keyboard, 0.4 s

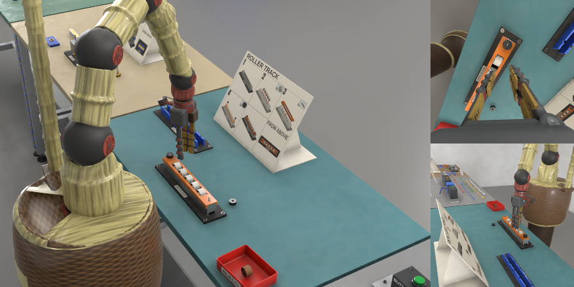R -102 1257 1891, -1 100 0, 47 0 88, 37. Camera 1372, 0 55 84, 100 0 0

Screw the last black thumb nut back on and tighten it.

> d47 f1 s43 q44
